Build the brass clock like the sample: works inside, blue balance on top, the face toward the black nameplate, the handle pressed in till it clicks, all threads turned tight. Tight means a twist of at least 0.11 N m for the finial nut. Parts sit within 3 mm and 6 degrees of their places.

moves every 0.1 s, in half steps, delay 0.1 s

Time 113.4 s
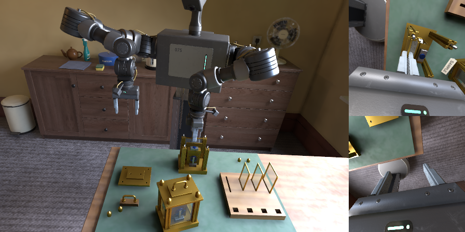C530 R454636483500600500400500499081e401545503 L533660469501600500501500400003e580558448

hold
hold
L502502499500500500511
hold
hold
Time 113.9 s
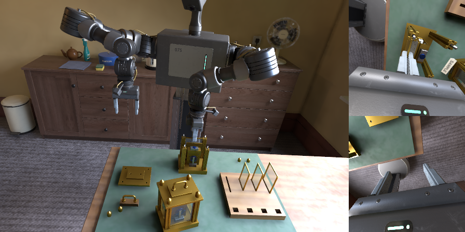C530 R454636483500600500400500500081e401545503 L533660470501600499501499400003e580558448

L500502500
hold
hold
L500478500500502500500
L505454496500506500517
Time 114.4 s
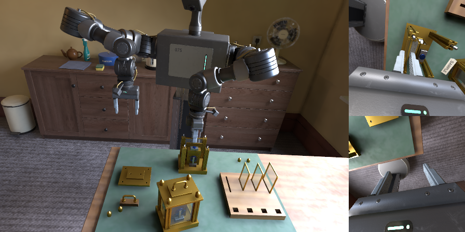C530 R454636483500600500400500500081e401545503 L533660470501600499501499400014e580559448

L522440483500520500500
L541440467500538500500
L566456448502556499500e586458513
L581476436502568499500
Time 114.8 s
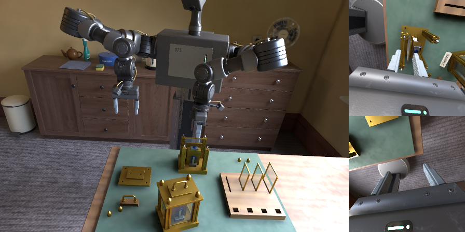C530 R453636483500600500400500500081e401545503 L538648466501600499485499401031e588549450

L585492430500574500500
L588502427500578500500
L588508427500578500500
L585510430500576500500e573504518
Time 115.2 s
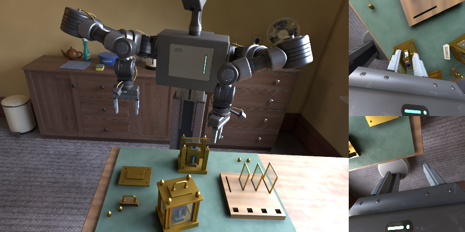C530 R454636483500600500400500500081e401545503 L556646450500600500436500423031e610547452

L585512430500576500500
L584516432498576501500e561526514
L572526441498566501500e548534508
L559534452499554498500e532542501
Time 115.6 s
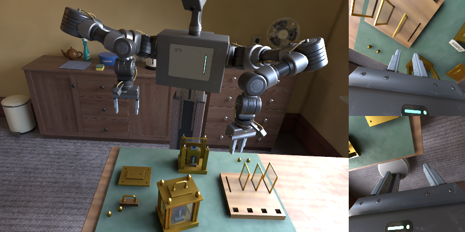C530 R454636483500600500400500500081e401545503 L575648435500600500405500470031e625550456

L536536470499534498500e520542497
L516536485498518501500e511536496
L505522496
hold
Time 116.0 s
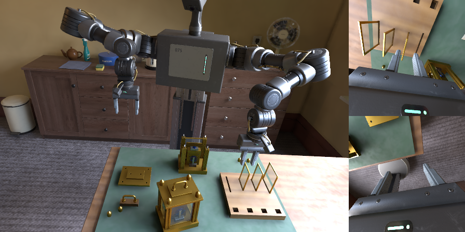C530 R454636483500600500400500500081e401545503 L584656427500600500400500498031e631559456

hold
hold
hold
hold
